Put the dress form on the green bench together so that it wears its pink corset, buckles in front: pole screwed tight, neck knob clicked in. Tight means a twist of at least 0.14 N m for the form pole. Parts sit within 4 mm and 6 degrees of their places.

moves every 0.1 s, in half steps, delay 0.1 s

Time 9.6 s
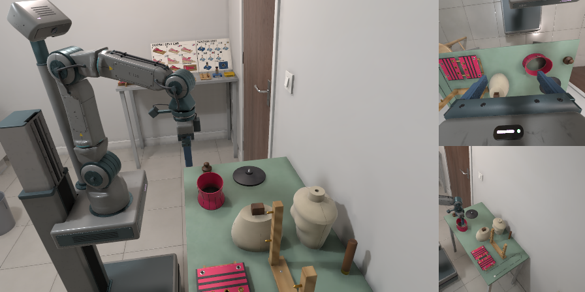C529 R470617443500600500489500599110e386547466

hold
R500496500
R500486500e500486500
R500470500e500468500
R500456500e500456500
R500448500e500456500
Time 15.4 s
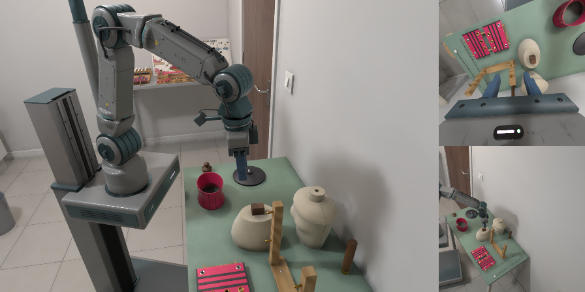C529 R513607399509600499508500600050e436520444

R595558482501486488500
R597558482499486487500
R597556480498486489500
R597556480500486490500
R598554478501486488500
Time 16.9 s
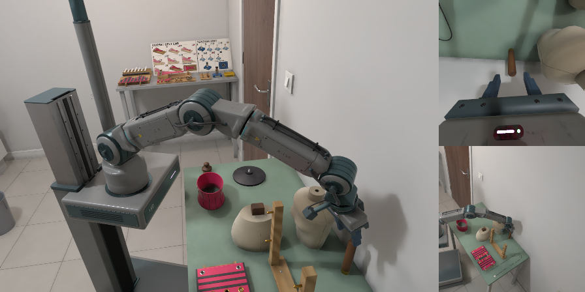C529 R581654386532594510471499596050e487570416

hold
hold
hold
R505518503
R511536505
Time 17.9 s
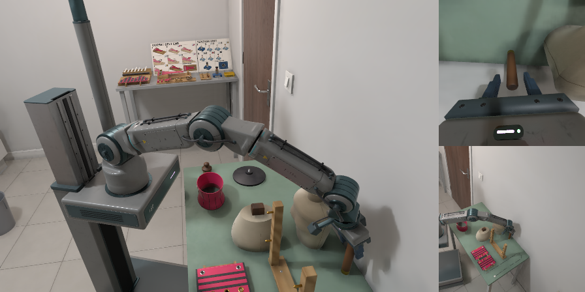C529 R586668388532594510471499596050e492581415

hold
hold
R500500500500500500460
R500500500500500500460
R500500500500500500460
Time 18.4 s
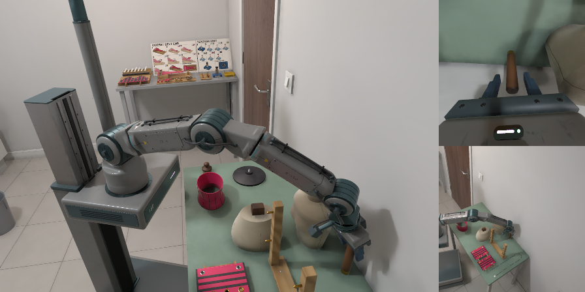C529 R586669388532594510471500596042e492582415

R500500500500500500490
R500500500500500500490
R500500500500500500490
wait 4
R500484500500496500500
R498464501500492500500
R492432500500478498500
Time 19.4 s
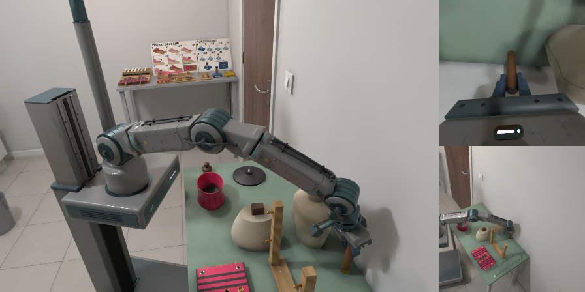C529 R587667388532594511469500595023e492582415

R483410502500466500500
R476396498500458500500
R469394501500456500500
R462394503500456500500
R456396510500458502500
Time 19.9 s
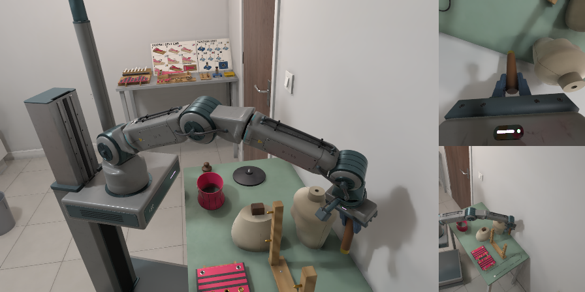C529 R581643388528594520440500580023e486573413

R446408528500458502500
R439424547500458500500
R431448566502460500500
R425472579501460502500
R425496587500460502500
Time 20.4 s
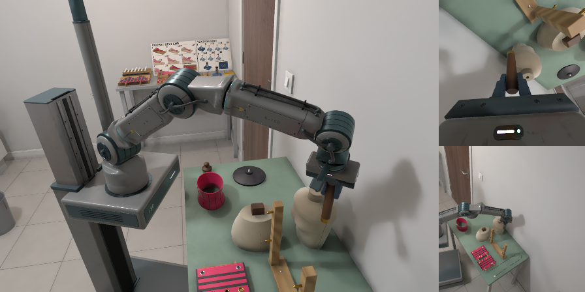C529 R566624399518594529415500553023e476555414

R425508589500458500500
R427514589500458502500
R431516590500458502500
R438518594501456502500
R440518595502456500500
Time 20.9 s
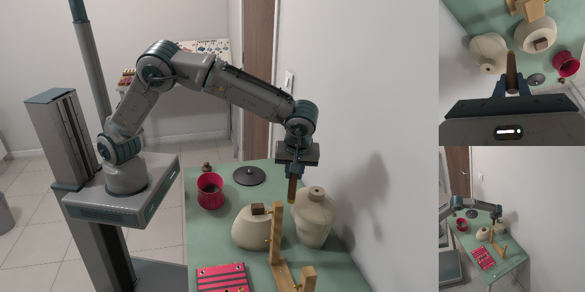C529 R547626423506594533402500518023e464540421

R446516596500456500500
R451516599500454500500
R459516603500454502500
R463518602500454502500
R469518604500452500500e516498537
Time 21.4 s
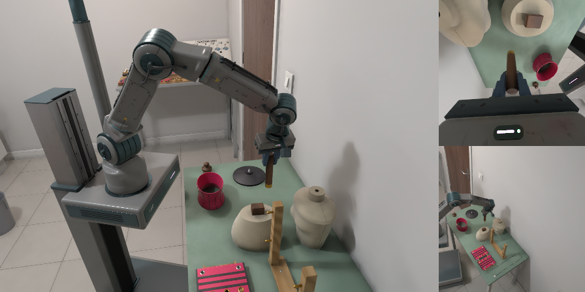C529 R534631449492594533403500476023e460535428

R475518605500452500500
R482516607500454500500
R485518605502454500500
R489518606502452500500
R491518607500452500500
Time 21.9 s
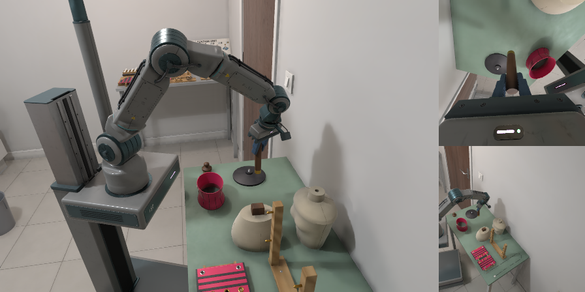C529 R529636477479594527422500437023e467536437

R491518607500454500500
R489520604500454500500
R488530600500454498500
R488542594500454498500
R488560573500456500500
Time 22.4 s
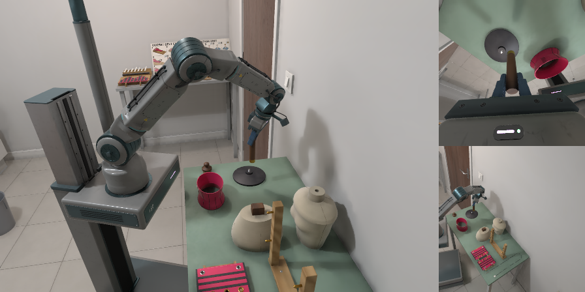C529 R526642504470594515456500410023e479544449

R493570548500460500500
R497562522502476499500
R499542506
R498520500500500500500
R500506500
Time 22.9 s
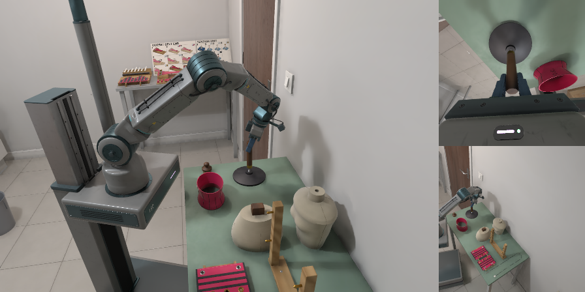C529 R524657513467594508477501403023e488555457

hold
hold
hold
hold
R500500500
R498504500
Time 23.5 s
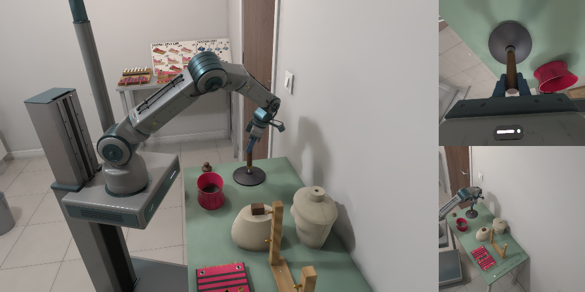C529 R524657513467594508477500403023e489555458

R498508500
R498512500
R500512500
R500510500
R500510500
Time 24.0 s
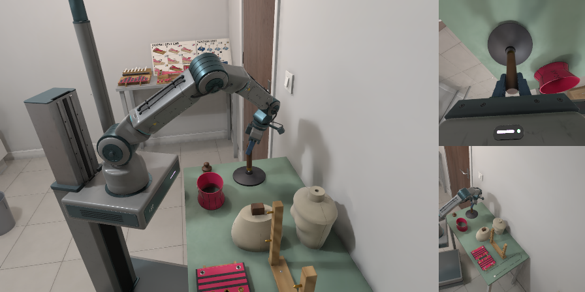C529 R524659514467594508477500403023e489556458

R500510500
hold
hold
R500498500
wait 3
R500500500500500500517
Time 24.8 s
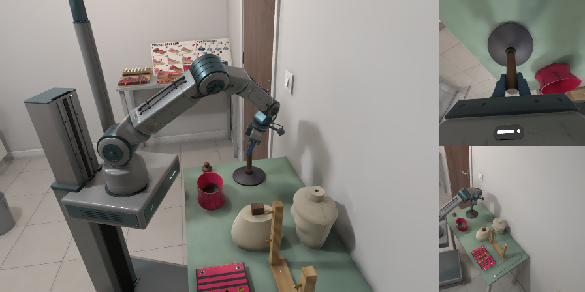C529 R524661514467594508477500403023e490557458

hold
hold
hold
R500500498499494496500
R501500496497470479500
R503500495497448462500
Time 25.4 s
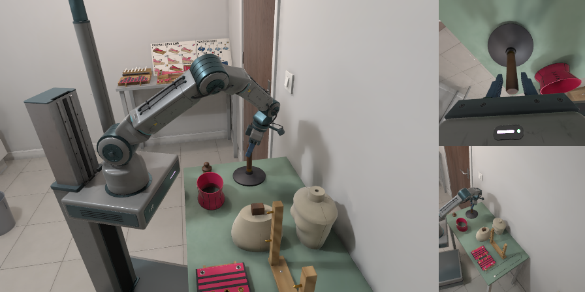C529 R524661514468594508478500402040e490557458

R504498499499436452500
R506498501503440455500
R504498501502464474500
R502498500502488492460
hold
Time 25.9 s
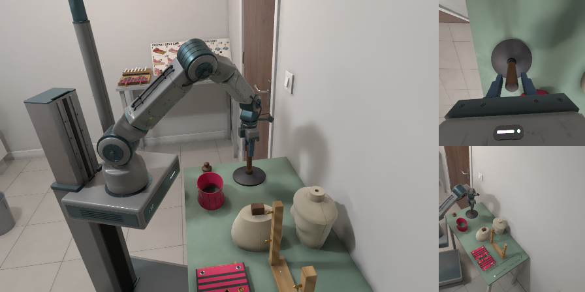C529 R525661513499600500524500403040e482547461

hold
hold
hold
hold
R500500498500548500500
R500502498500594500500
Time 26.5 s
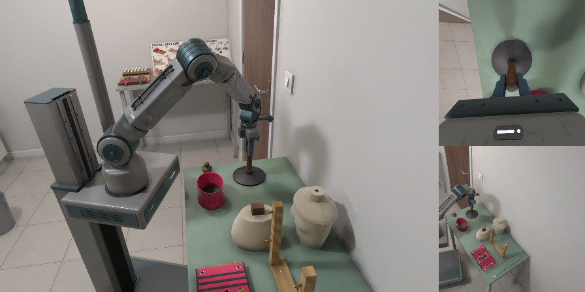C529 R525661513500600500524500403023e481547460

R500502498500614500500
R500502498500616500500
R500502498500616500500
R500502498500614500500
R500502498500614500500
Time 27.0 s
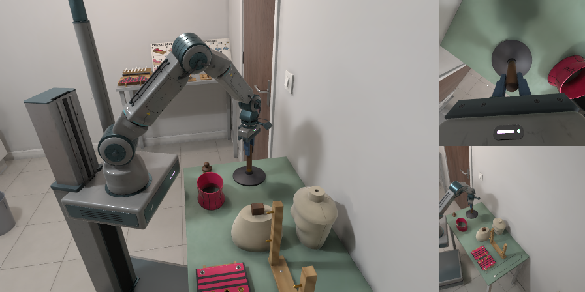C529 R525661513500600500435500424023e477543469

R500500498500614500500
R500500498500616500500
R500500498500616500500
R499500498500616500500e478494542
R499500498500614500500
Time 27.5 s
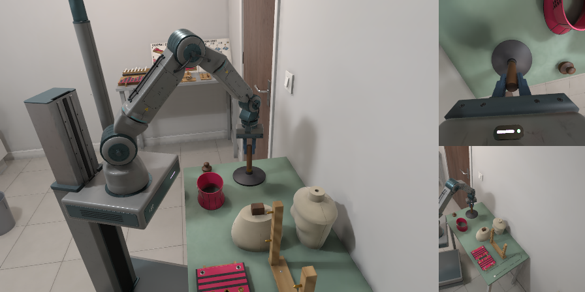C529 R526661513500600500402500518023e472541478

R499500498500614500500
R499500498500614500500
R499500498500614500500
R498500500500616500500
R498500500500616500500
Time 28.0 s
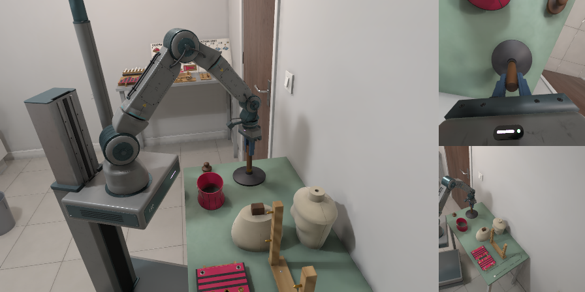C529 R526661513500600500466500594023e468540488

R498500500500614500500
R498500500500614500500
R498500500500614500500
R498500500500614500500
R498500500500614500500
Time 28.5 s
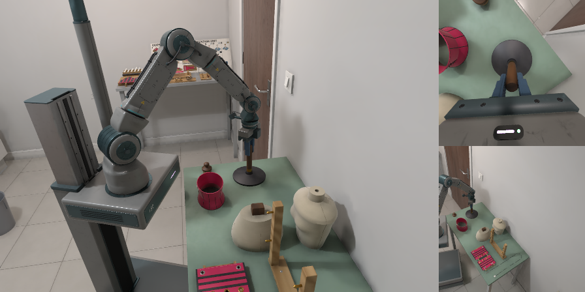C529 R526661513500600500565500576023e463542497

R498500500500614500500e479512544
R498500500500616500500
R498500500500616500500
R498500500500614500500
R498500500500614500500
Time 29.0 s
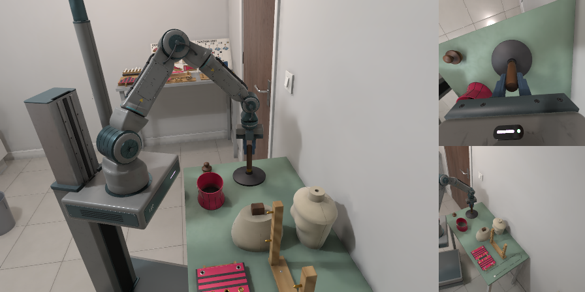C529 R526661513500600500598500481023e458545507

R498500500500608500512
R500500500500568500500
R500500500500526500500
hold
R500500500500492500500
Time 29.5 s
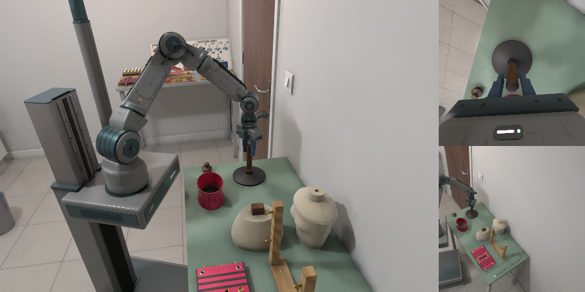C529 R526661513500600500561500421035e455548514

R498500500500452500500
R500500500500410500500
R500500498500390500500
R500498498500386500500
R500498500500384500500
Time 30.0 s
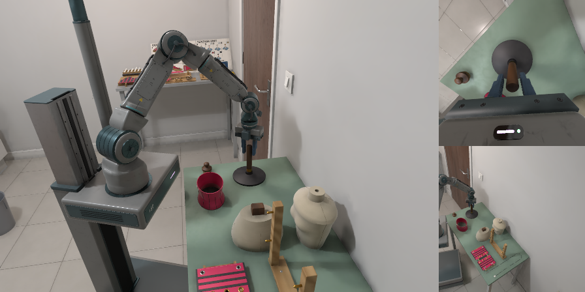C529 R526661513500600500593500463035e458546509

R500498500500384500500
R500500500500386500500
R500500500500386500500e514490468
R500500498500384500500
R500500500500384500500
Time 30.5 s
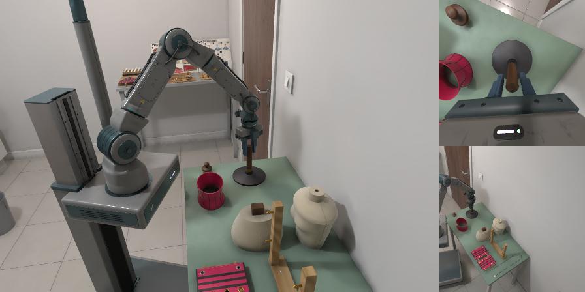C529 R526661513500600500571500570035e463542497

R500498500500386500500
R500498498500386500500
R500500498500386500500
R500500500500386500500
R500500500500386500500
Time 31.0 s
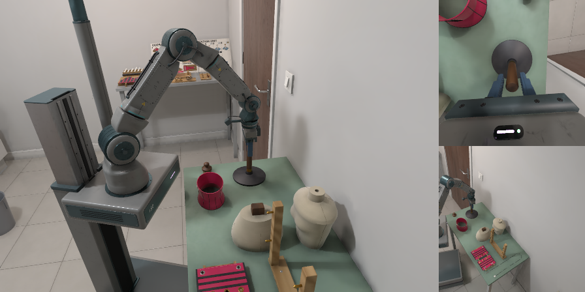C529 R526661513500600500485500599035e467540489

R500500500500386500500
R500500500498386500500
R500500500498386500500
R500500500500384500500
R500500498500384502500
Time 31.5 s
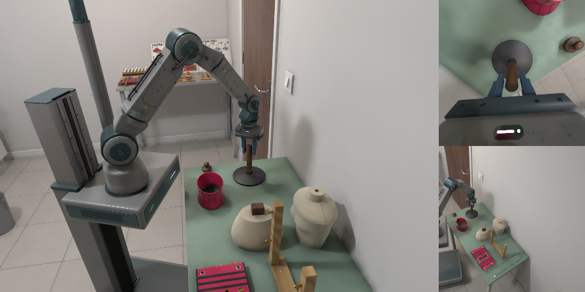C529 R526661513500600500407500537035e471540480

R500500498500386500500e515506471
R500500500500386500500
R498500501500386500500
R500500498500386500500
R500500498500386500500
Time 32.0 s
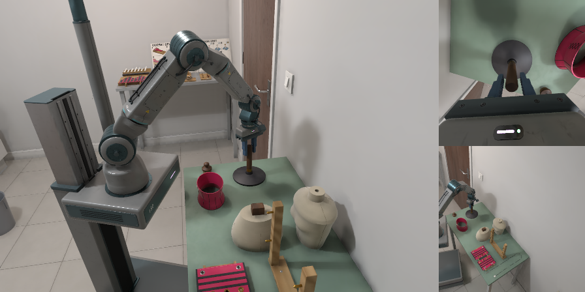C529 R526661513500600500422500438035e476542471

R500500500500386500500
R500500500500386500500
R500500500500392500500
R500500500500432500500
R500500500500474500500
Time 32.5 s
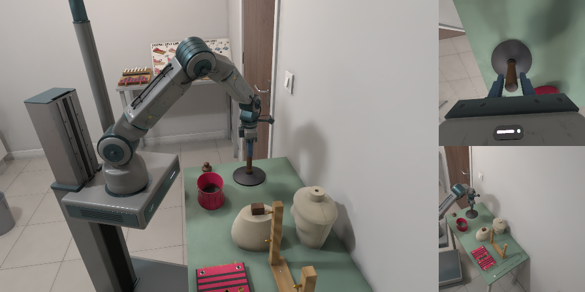C529 R526661513500600500513500401035e481546461

hold
R500500500500500500465
hold
hold
hold
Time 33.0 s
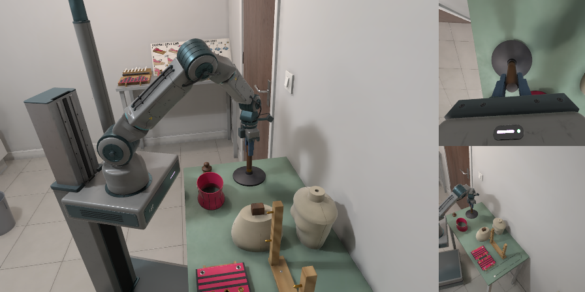C529 R526661513500600500525500403023e482547460

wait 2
R499500498500548500500
R499500498500594500500
R499500498500614500500
R500500500500616500500
R500500500500616500500
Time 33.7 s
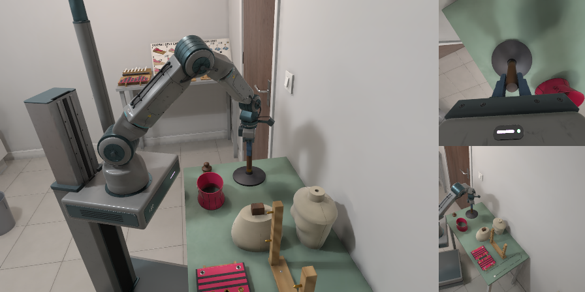C529 R526661513500600500472500404023e479544465

R498500500500616500500
R500500500500614500500
R500500500500614500500
R500500500500614500500e478490542
R500500500500616498500
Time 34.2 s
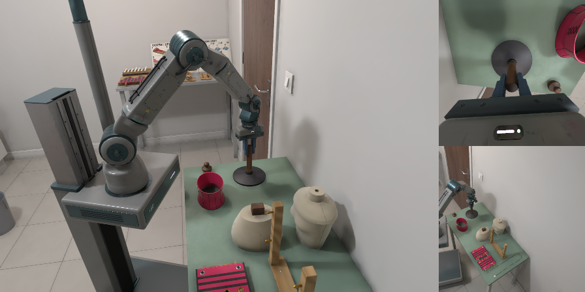C529 R526661513500600500403500477023e474542474

R500500500500616498500
R500500500500614500500
R500500500500614498500
R500500500500614498500
R500500500500614500500
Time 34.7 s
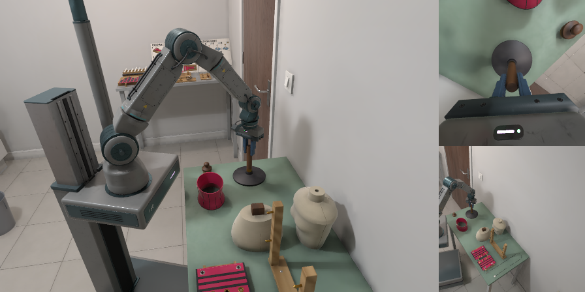C529 R526661513500600500431500573023e469540484

R500500500500614500500
R500500500500616500500
R500500500500616500500
R498500500500614500500
R498500500500614500500
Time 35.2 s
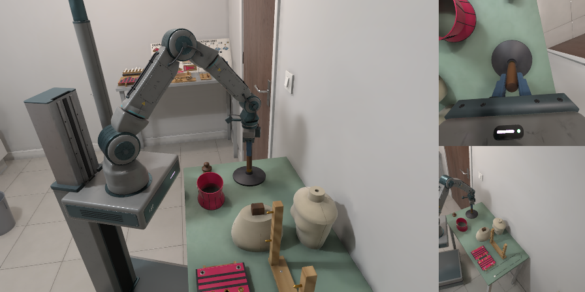C529 R526661513500600500529500596023e465541493

R498500500500614500500e479510542
R498500500500616500500
R498500500500616500500
R498500500500614500500
R498500500500614500500
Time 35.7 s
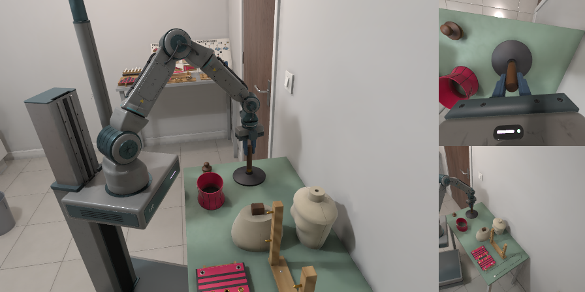C529 R526661513500600500597500523023e460543503

R498500500500614500500
R498500500500614500500
R498500500500608500512
R498500500500568500500
R500500500500526500500
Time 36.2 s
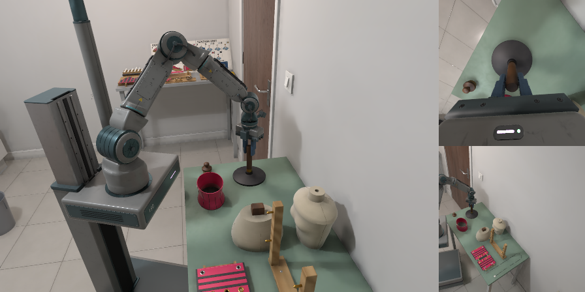C529 R526661513500600500570500429035e456548513

R500502498
R500502498500492500500
R500500500500452500500
R500498500500410500500
R500498498500390500500
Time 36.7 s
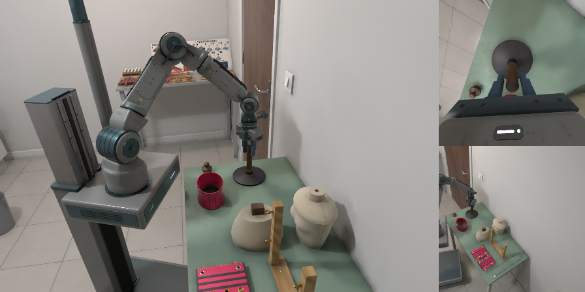C529 R525661513500600500571500430035e456548513

R500500498500386500500e514484466
R500500500500384500500
R500498500500384500500
R500498498500386500500
R500500500500386500500
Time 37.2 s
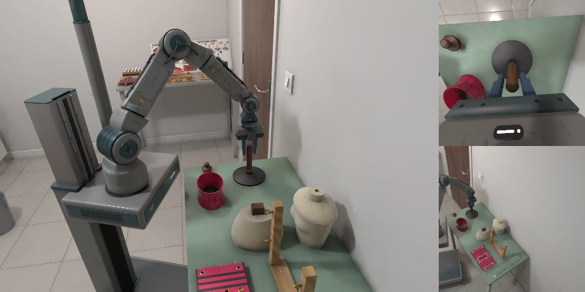C529 R526661513500600500597500525035e460543503

R500500500500386500500
R500500500500384500500
R500498498500384500500
R500500500500386500500
R500500500500386500500
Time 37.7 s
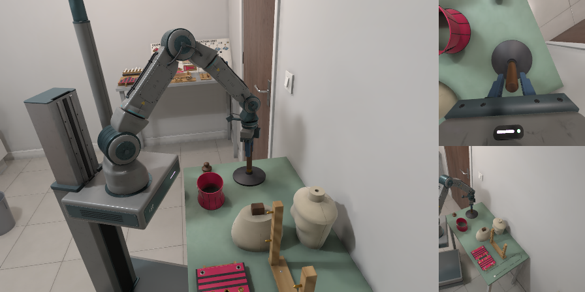C529 R526661513500600500526500596035e465541493

R500500500500386500500
R500498498500386500500
R498500500500386500500
R500500500500386500500
R500500500498386500500e515502473
